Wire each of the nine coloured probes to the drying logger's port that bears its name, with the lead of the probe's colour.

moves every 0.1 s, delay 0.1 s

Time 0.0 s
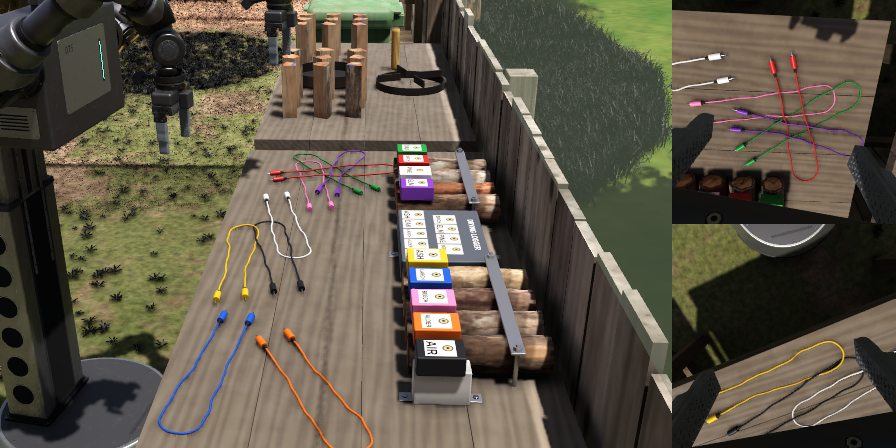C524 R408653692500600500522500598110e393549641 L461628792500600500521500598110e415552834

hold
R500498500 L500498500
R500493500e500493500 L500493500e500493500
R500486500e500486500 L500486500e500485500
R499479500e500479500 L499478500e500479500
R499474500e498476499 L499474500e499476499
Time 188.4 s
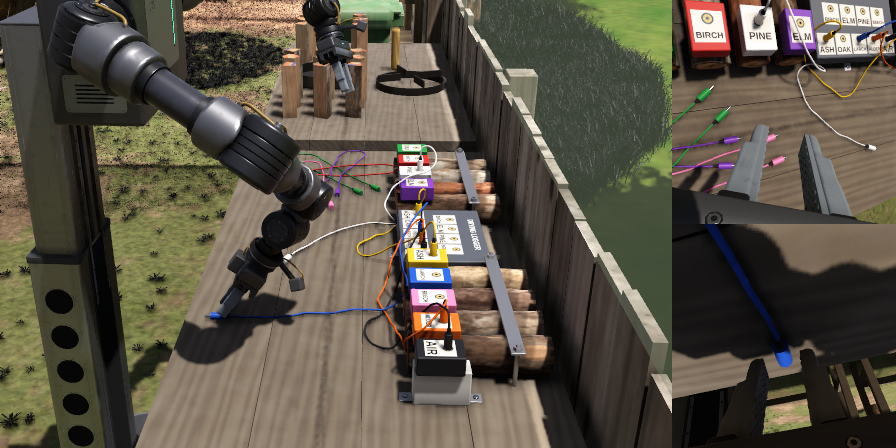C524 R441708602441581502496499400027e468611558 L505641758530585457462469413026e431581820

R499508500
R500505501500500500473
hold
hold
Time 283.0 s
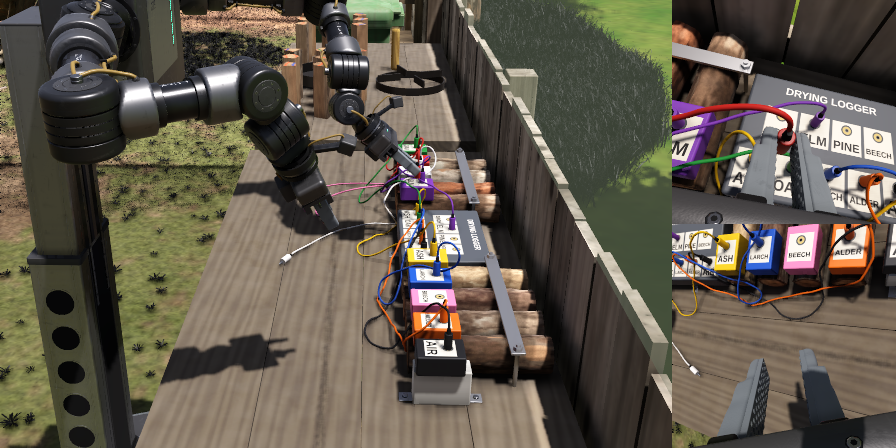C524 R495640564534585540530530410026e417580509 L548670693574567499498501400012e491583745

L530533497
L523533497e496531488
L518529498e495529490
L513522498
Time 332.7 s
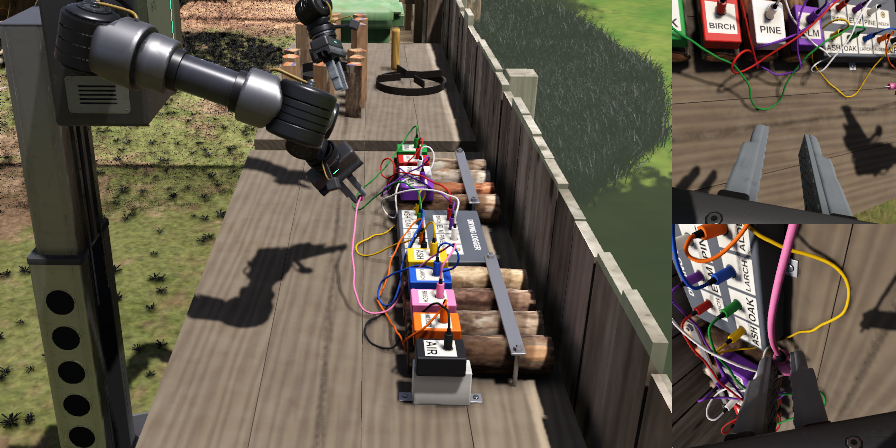C524 R511676674554577535428563472012e485598590 L501641762533585458465470411027e426569822

R507488490477484486500e508475523
R507488489477485487500
R508489488476485488500
R509488487475485489500
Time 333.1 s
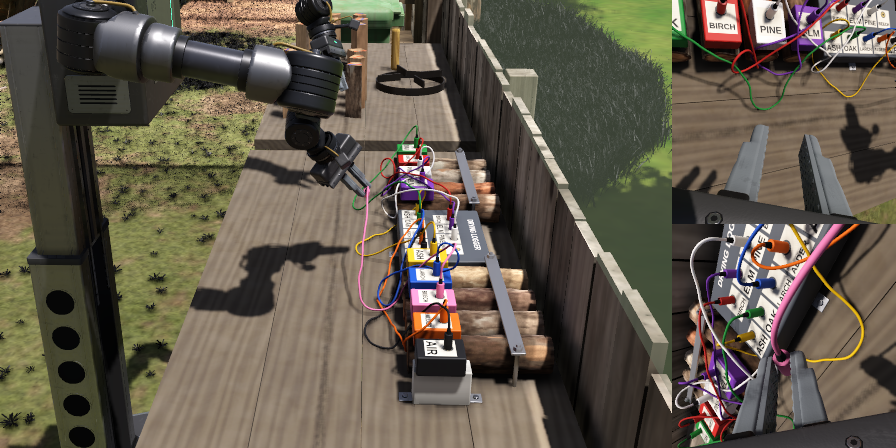C524 R514671669562575524450560437012e488588599 L501641762532585458465470411027e426569822

R510489486475485490500
R512489485474486491500
R514490483473486491500
R517492481473486492500e501481520
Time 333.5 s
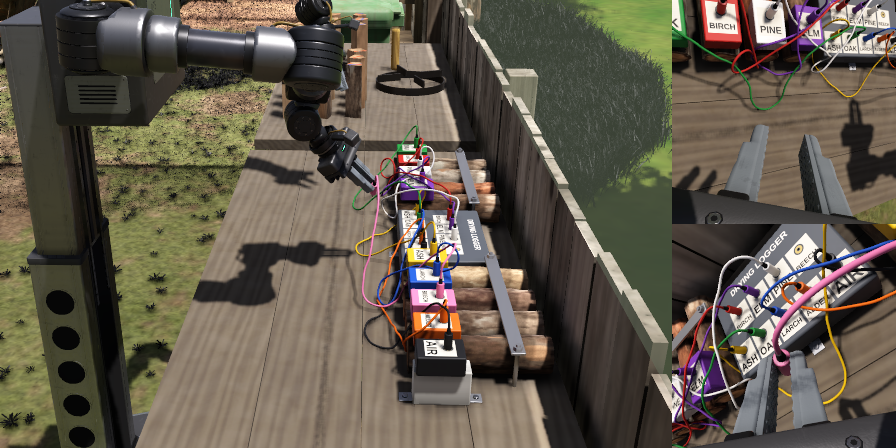C524 R519666664568572511474538411012e488580607 L501641762533585458465470411027e426569822

R521497479474487493500
R524502478476488495500
R522507480483491497500
R519508485490495498500
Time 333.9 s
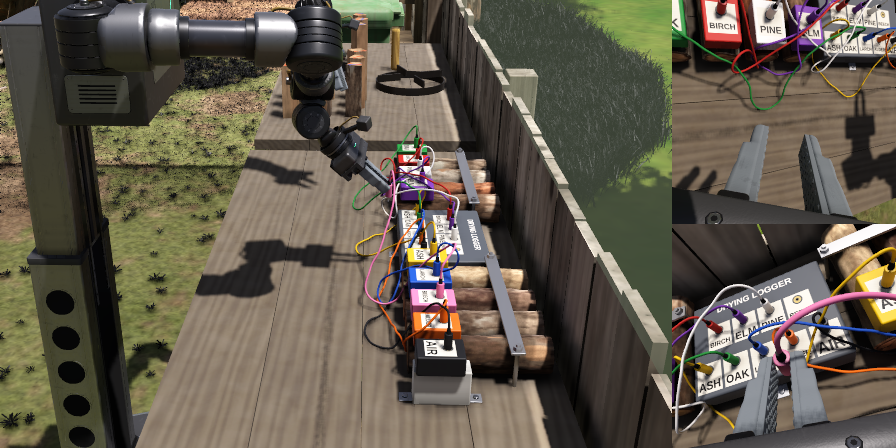C524 R527665656573568499493506400012e488576611 L501641763533585458465470411027e426569822

R511506492495498499500
hold
R499500500
hold
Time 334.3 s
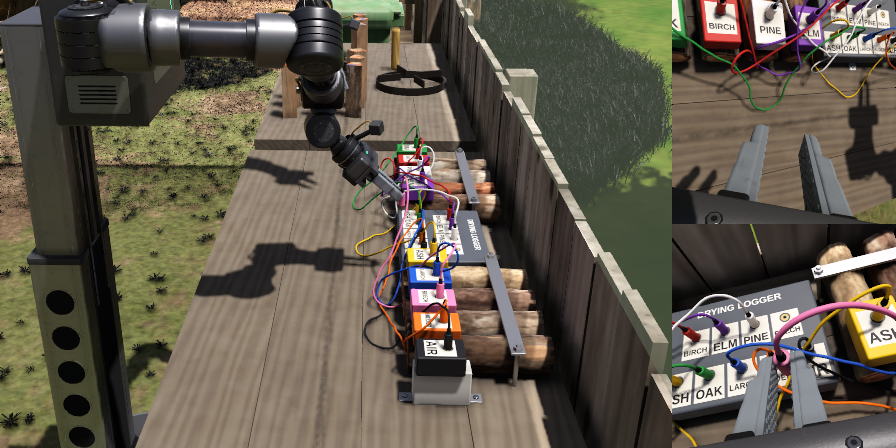C524 R531667653574567497496500400012e488577610 L501641762532585458465470411027e426569822

hold
hold
hold
R500500499
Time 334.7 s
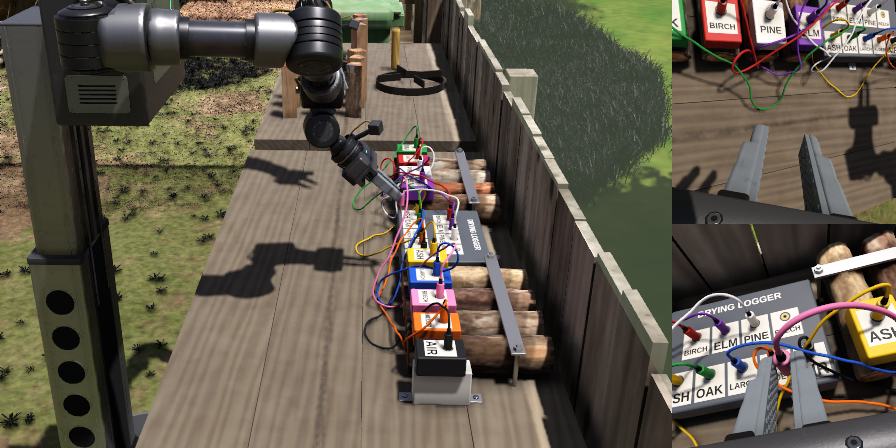C524 R531667653574567497496500400012e488577610 L501641762533585458465470411027e426569822

hold
hold
R506500499
R514500498
R526500496e502503487
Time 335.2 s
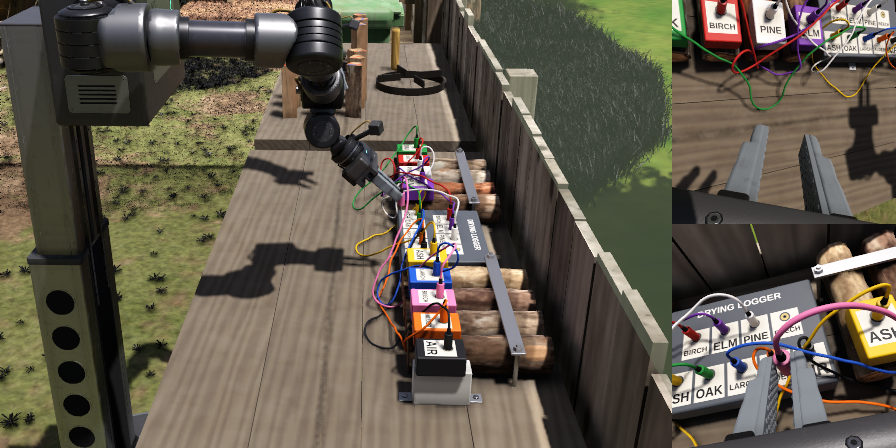C524 R533668652574567497496500400012e488577609 L501641762533585458465470411027e426569822

R535501495e502506484
R540509495501499500500e499511489
R540517497e498521493
R535527500e497530499
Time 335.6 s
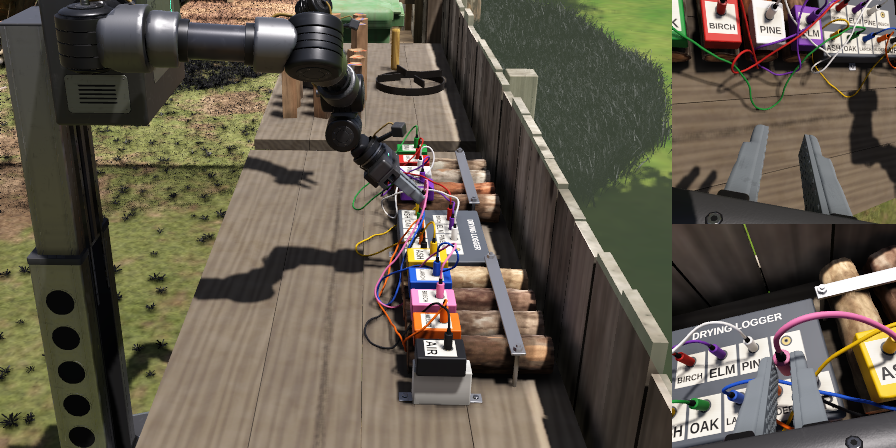C524 R547670651574567497496500400012e488582605 L501641762533585458465470411027e426568822

R529532502e495537503
R523532502e494535508
R518528502
R513521502
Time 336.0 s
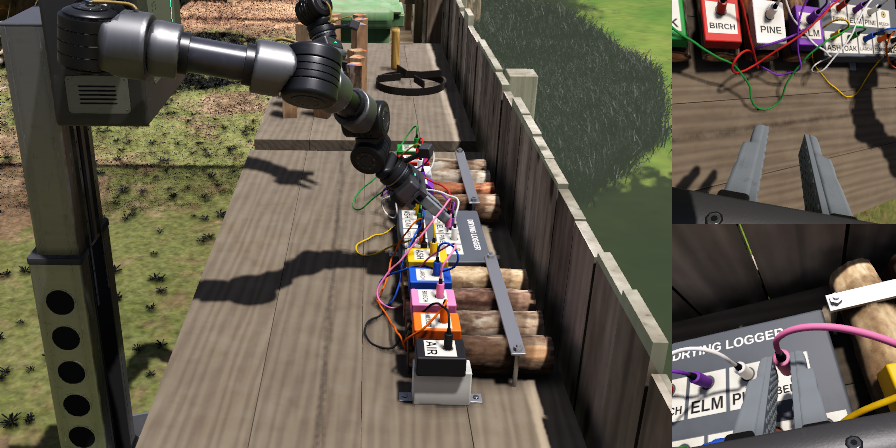C524 R558682651574567497496500400012e486595608 L501641762532585458465470411027e426569822

R509515502e495517507
R505510500e496514501
R501507500e497510498
R500504499
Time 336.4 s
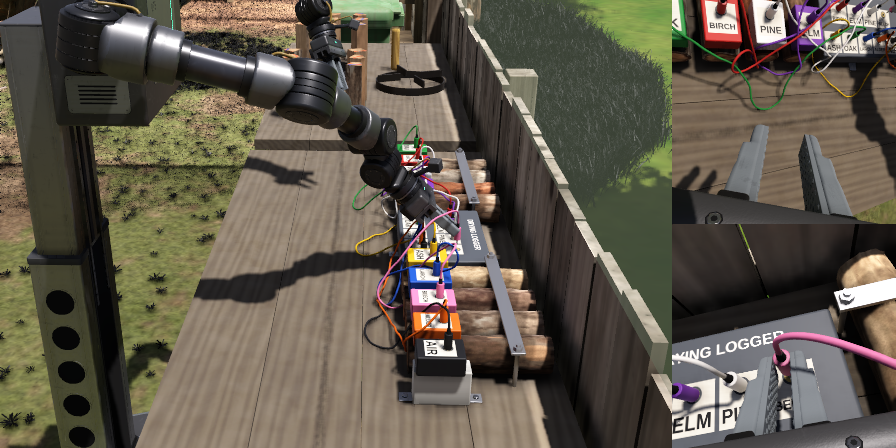C524 R562688652574567498497500400012e485601610 L501641763533585458465470411027e426569822

R499504500
R500504500
R500505501
R500505500
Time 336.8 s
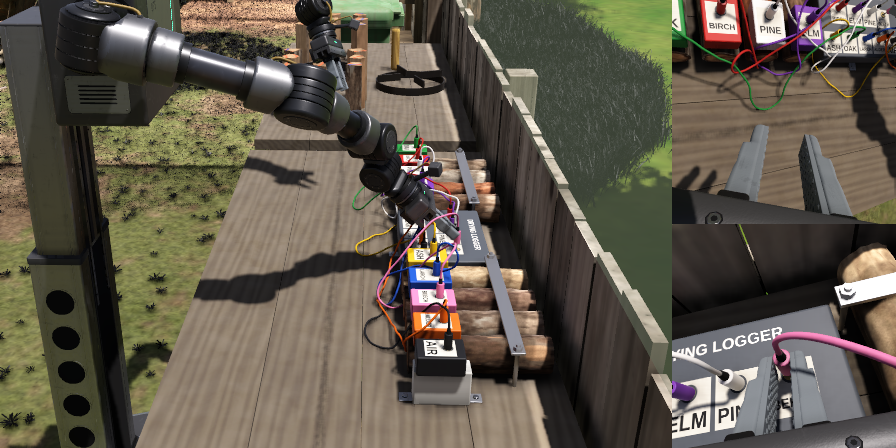C524 R562690651574567498497500400012e484602610 L501641762533585458465470411027e426569822

R499506500
hold
hold
hold
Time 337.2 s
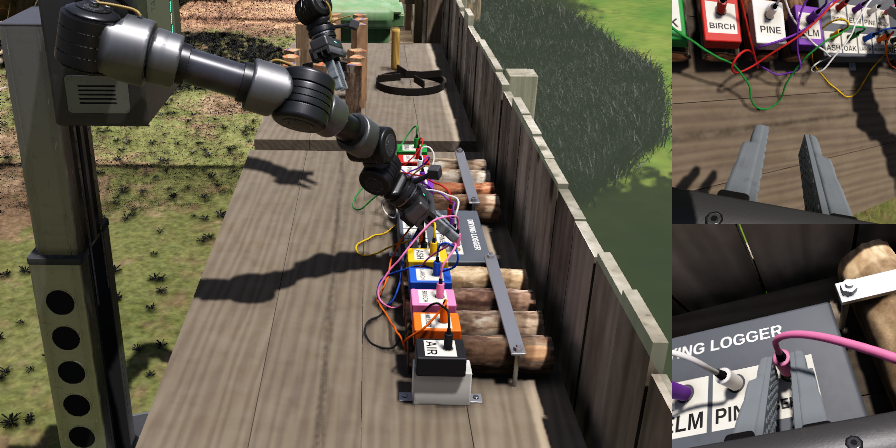C524 R562691652575566498497500400012e484603611 L501640762533585458465470411027e426569822

R500507500
R500510500
R499513500
R499514500
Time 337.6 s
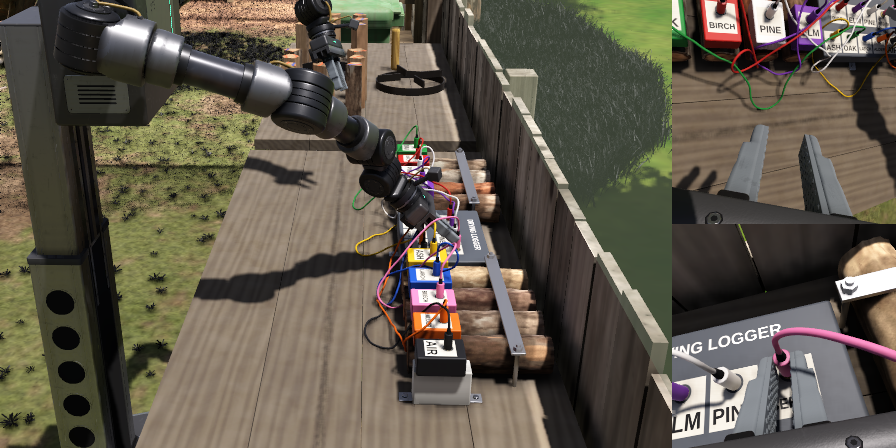C524 R562692652575566497496500400012e483605611 L501640762533585458465470411027e426569822

R499517500
R499519500
R499518500
hold
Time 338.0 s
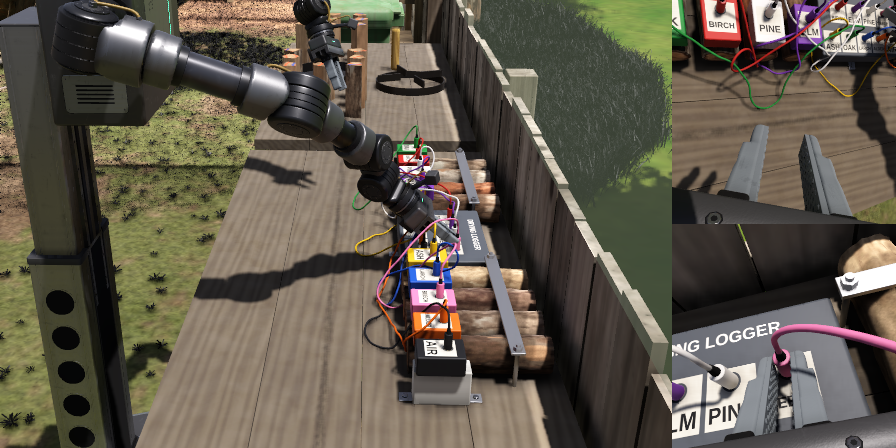C524 R562693652577564497496500400012e482607612 L500640762533585458465470411027e426569822

R499511500
R499508500
R499504500
R499502500
R499501500
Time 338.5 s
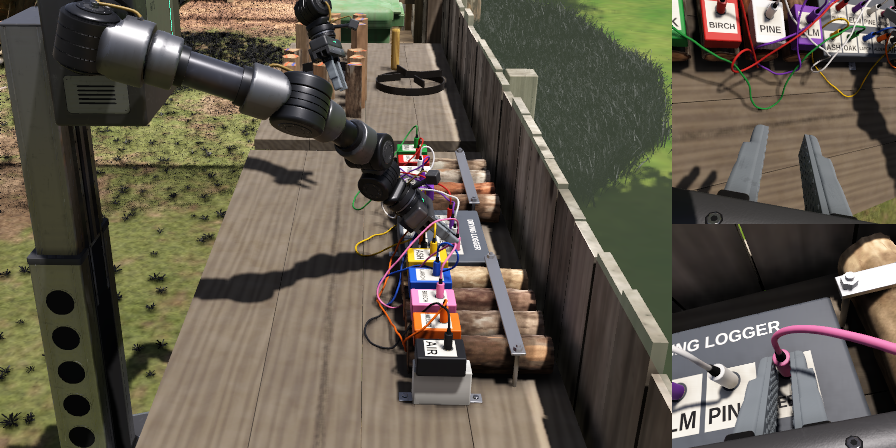C524 R562693652575566497496500400012e483605611 L501641762533585458465470411027e426569822

hold
hold
R500501500500500500515
hold
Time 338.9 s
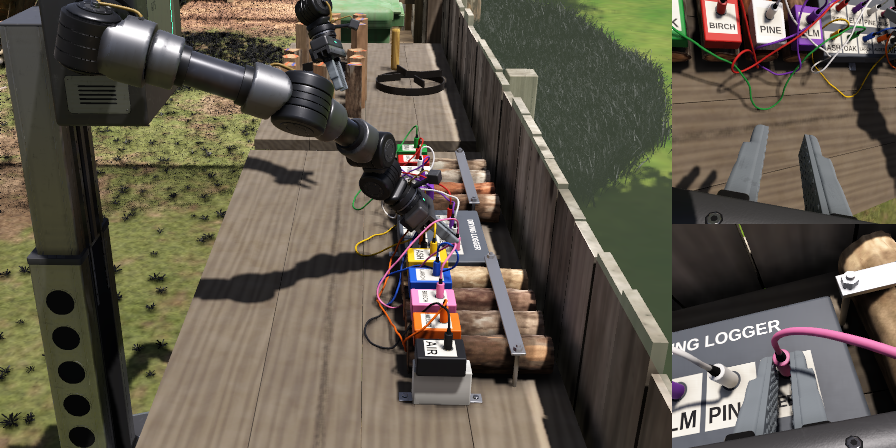C524 R562693652575567498497500400016e483605612 L501640762533585458465470411027e426569822

hold
hold
R499499500
R497497500
R493494500
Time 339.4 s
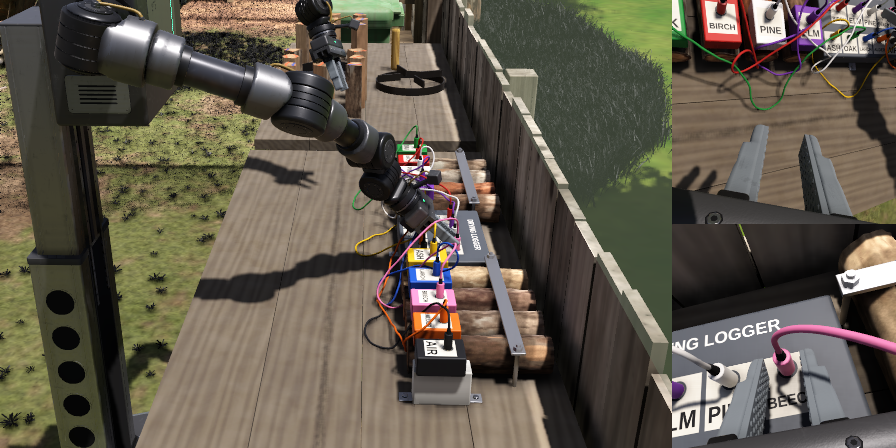C524 R561694652575567498497500400027e483605611 L501641762533585458465470411027e426569822

R489489500
R485484500
R482477499
R480469500501500501500
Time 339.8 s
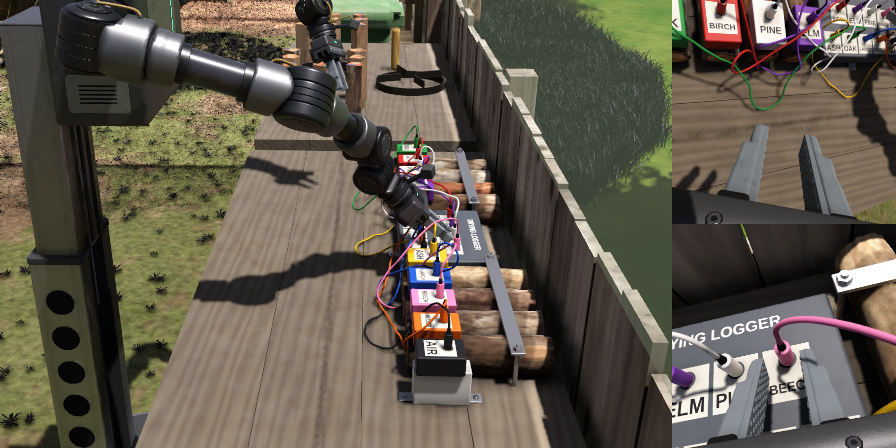C524 R557688652575566498497500400027e485600606 L501641762532585458465470411027e426569822

R479460500502499502500
R479452500504498504500e507465473
R476445498507496505500e504460467
R473441497508495507500e502457463
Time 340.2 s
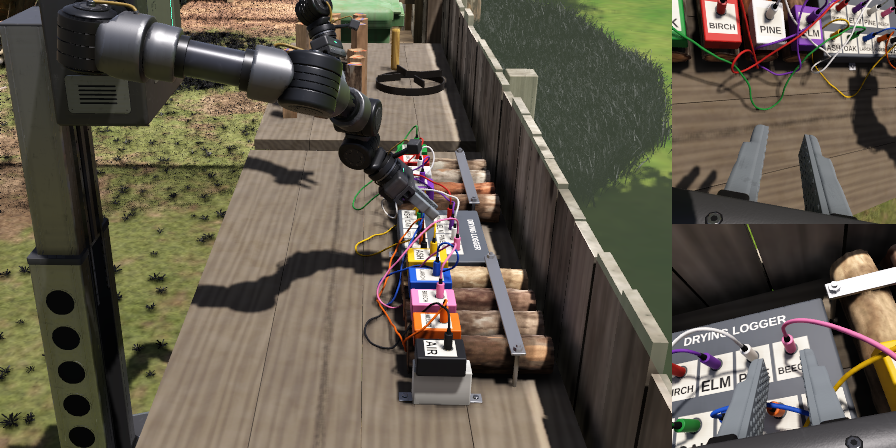C524 R548671652572569502499504400027e488586594 L501641762532585458465469411027e426569822

R469441495508493508500e497456461
R467441494507492508500
R464442493505491508500
R464443493502490507500
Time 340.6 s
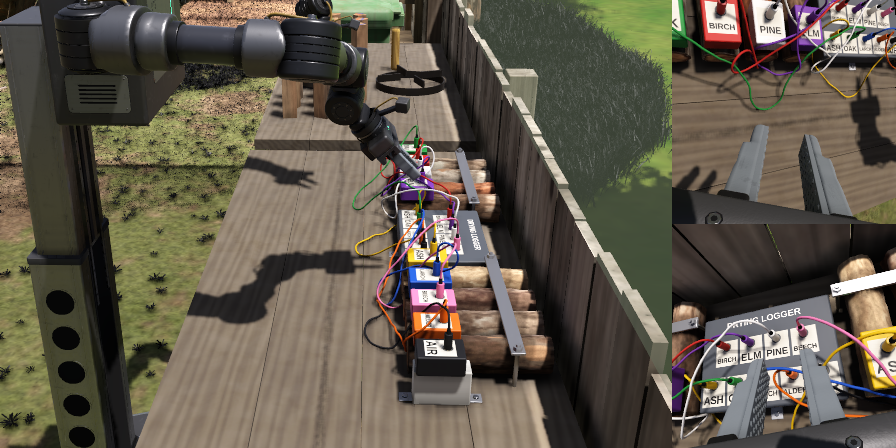C524 R535648650565575517508515401027e486569579 L501641762532585458465469411027e426568822

R464444493498490504500
R464443493494491502500
R464443493492493499500e486439502
R464443493492495497500e480428511
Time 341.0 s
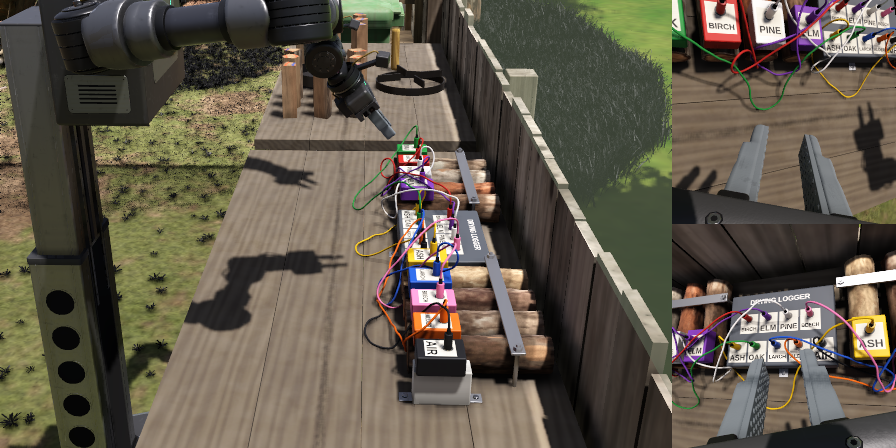C524 R521625647559578522520512403027e481549574 L501641762532585458465470411027e426569822

R465446493492497497500e473423515
R468450493493498497500e468428516
R475463494495499498500e473450510
R484475496
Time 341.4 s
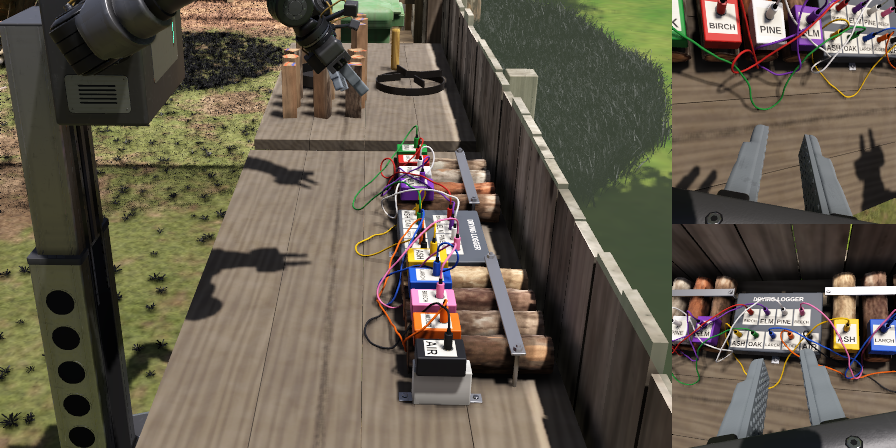C524 R508604644562576517525502403027e470522579 L501641763532585458465469411027e426569822

R493488497
hold
hold
R500500501
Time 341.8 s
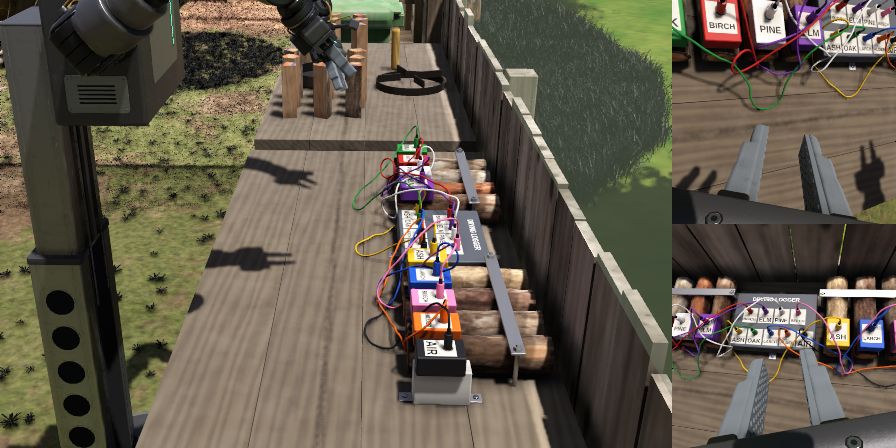C524 R505599643562577516525501403027e468519579 L501641762532585458465470411027e426569822

hold
hold
hold
hold
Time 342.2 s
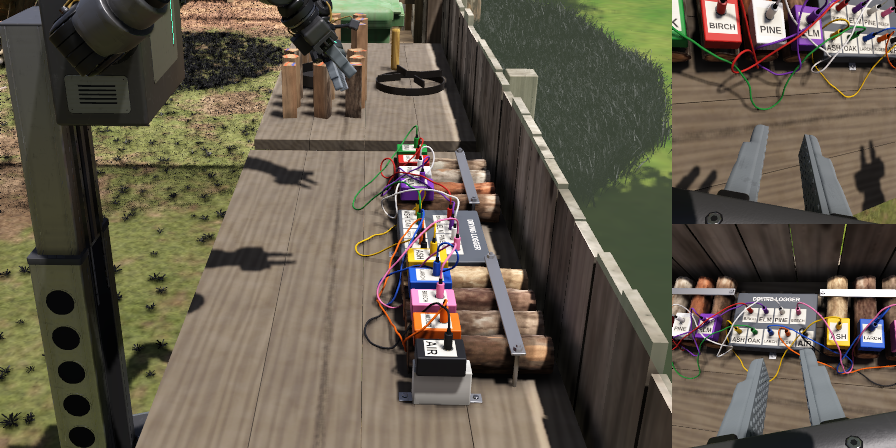C524 R505599644562577516525501403027e468519579 L501641763533585458465470411027e426569822

hold
hold
hold
hold
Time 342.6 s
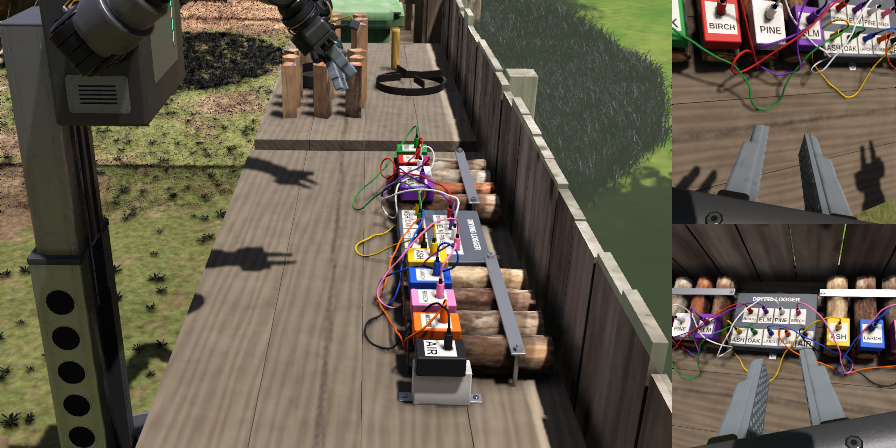C524 R505599644562577516525501403027e468519579 L501641762532585458465470411027e426569822

hold
hold
hold
hold
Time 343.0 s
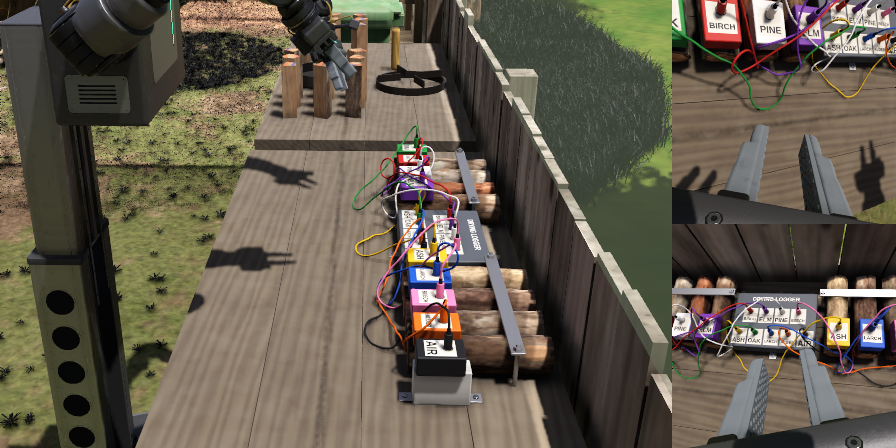C524 R505599644562577516525501403027e468519579 L501641762533585458465470411027e426569822

hold
hold
hold
hold
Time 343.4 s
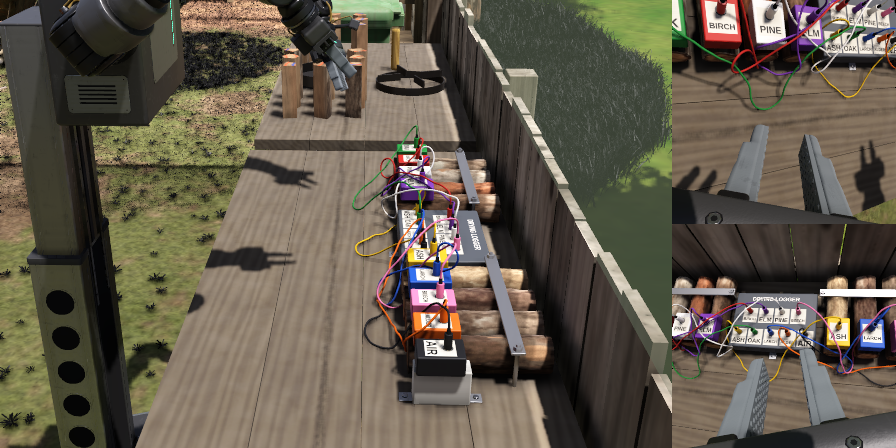C524 R505599644562577516525501403027e468519579 L501641762532585458465470411027e426569822

done
